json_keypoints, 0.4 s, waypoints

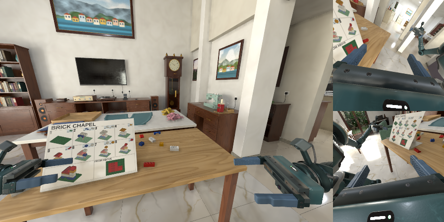R 396 -204 978, 10 98 -19, 99 -10 3, 110. L 405 370 964, 45 -88 -13, -85 -47 23, 110. Base. Head 4 14. Camera 123 6 1235, 97 7 -24, 7 -100 0
{"right": {"points": [383.7, -321.5, 1000.8, 331.2, -198.0, 976.3, 460.6, -210.7, 980.0]}, "left": {"points": [350.8, 476.2, 979.2, 349.0, 339.7, 978.8, 460.2, 400.3, 949.1]}, "base": [0.0, 0.0, 0.000], "head": [0.068, 0.247]}

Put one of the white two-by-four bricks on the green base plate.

{"right": {"points": [383.6, -321.4, 1000.9, 331.1, -197.8, 976.3, 460.4, -210.6, 980.1]}, "left": {"points": [350.6, 476.3, 979.3, 348.9, 339.8, 978.9, 460.0, 400.4, 949.2]}, "base": [41.0, -67.8, 0.002]}
